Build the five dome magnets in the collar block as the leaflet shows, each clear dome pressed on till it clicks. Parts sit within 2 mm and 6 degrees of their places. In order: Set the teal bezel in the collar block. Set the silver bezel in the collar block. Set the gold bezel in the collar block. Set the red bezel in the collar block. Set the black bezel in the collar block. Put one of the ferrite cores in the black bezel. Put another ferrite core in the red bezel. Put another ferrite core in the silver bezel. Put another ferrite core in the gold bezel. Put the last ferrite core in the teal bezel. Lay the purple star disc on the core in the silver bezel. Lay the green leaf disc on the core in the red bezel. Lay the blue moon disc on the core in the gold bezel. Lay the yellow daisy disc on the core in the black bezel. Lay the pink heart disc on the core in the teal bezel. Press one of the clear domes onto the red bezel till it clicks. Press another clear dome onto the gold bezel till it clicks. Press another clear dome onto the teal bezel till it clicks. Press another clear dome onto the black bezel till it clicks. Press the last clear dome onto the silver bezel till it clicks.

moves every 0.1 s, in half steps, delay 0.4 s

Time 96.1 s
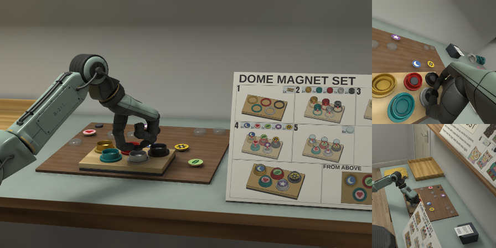C519 R464643615500600500585500552009t522536629i524574631m508554576r487551568e386623542

R500500500t500496500i499505500m500499505r500498505
Ri499506500m500500507r500499506
Rt500498500m500500507r500499506
R500498500m500500507r500499507
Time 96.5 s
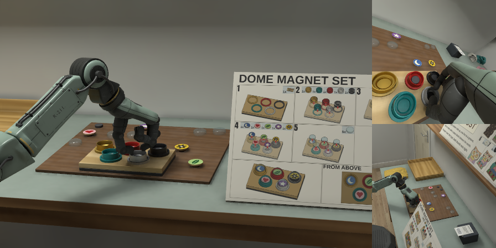C519 R464645616500600500585500552010t522535629i524575631m508554576r487551568e385623541

R499490507t500499500m500499506r500499506
R495480519501498502500m500499505
R487478547501492502500m500499503
R480482576500488500500
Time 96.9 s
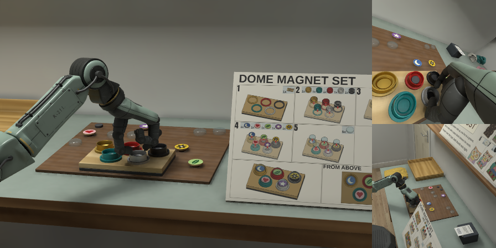C519 R464645616500600500585500552016t522532628i523581631m508554583r487550574e385623541

R476488593500486500500
R473490601500484500500r500499501
R472494603502482499500
R472496603502482499500
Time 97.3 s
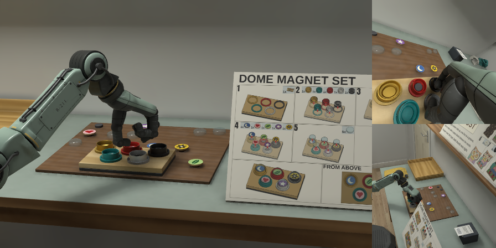C519 R462641623500600500583500555017t522531628i523581631m508552589r487549579e388623544

R473500601503484501500
R474504602503484501500
R474506602502484499500
R473508601502484499500
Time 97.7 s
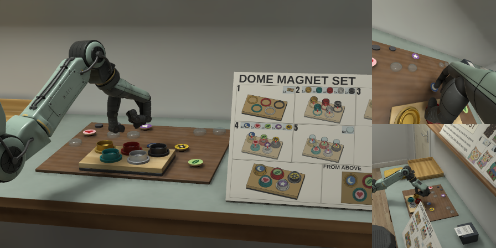C519 R456640645500600499576500565017t522531628i523581631m508552589r487548580e394621556

R473510601503484501500
R474514602503484501500
R475520600503484501500
R475528593502484499500
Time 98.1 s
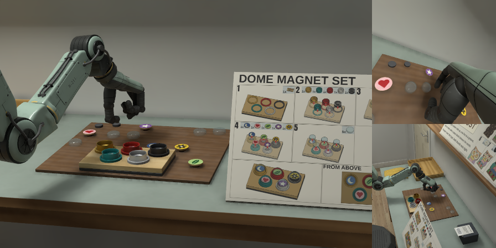C519 R450640668500600499567500574017t522531628i523581631m508552589r487548580e398616570

R479532578504488498500
R486534558504492500500
R492532532504494500500
R498524512
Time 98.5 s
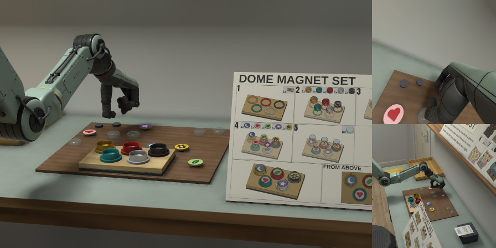C519 R445644688500600499559501581017t522531628i523581631m508552589r487548580e400610585

R501514502502500499500
hold
hold
hold
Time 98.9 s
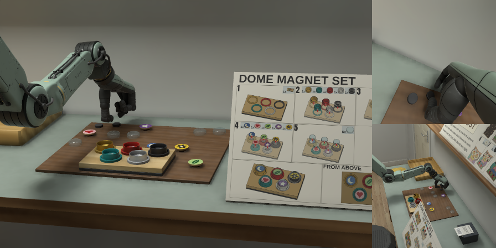C519 R441651702500600500552500585017t522531628i523581631m508552589r487548580e401604593

R502510499
R503518501t500502500i500498499
R500518500t500505500i501494499
R500512500
R500508500i500495500
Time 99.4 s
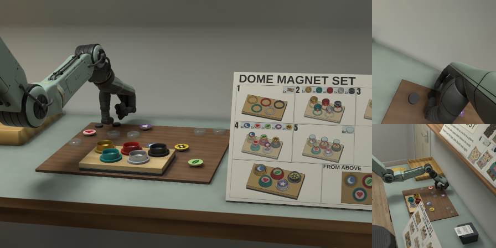C519 R441653702500600500553500585017t522531628i523581631m508552589r487548580e401604593

R500502500t500499500i500496500
Rt500497500i500496500
Rt500499500i500499500
Rt500503499i500498499m500500499r500501498
